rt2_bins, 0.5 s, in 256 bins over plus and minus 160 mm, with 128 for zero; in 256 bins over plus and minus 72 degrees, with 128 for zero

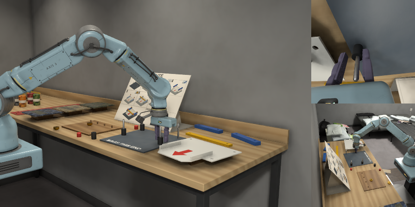R 573 -322 36, 0 1 -100, -6 100 1, 34. Base. Camera -348 -1205 379, 71 69 -16, 70 -71 1

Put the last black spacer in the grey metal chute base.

0 123 153 189 128 128 128 134 128 128 128
